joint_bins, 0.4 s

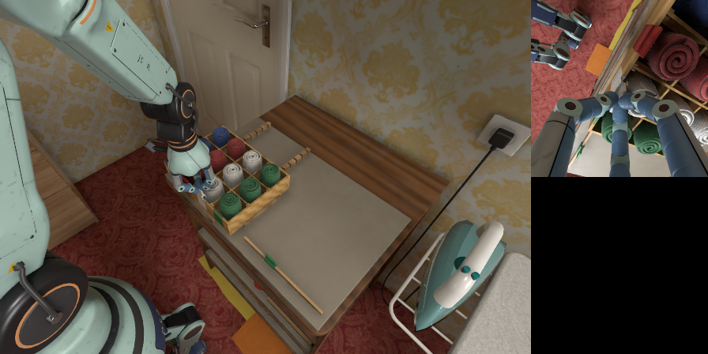R joints -32 9 134 -10 28 31, 273 177 121, 2 1 -100, 99 17 2, 0, tips 0 -10 146, 5 4 145, -5 4 145. Torso joints 262. Base. Camera 169 -284 684, 35 54 -77, 83 -56 -1

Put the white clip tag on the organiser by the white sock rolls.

128 130 130 124 123 130 50 128 128 128 128 128 128 128 128 128 128 128 128 128
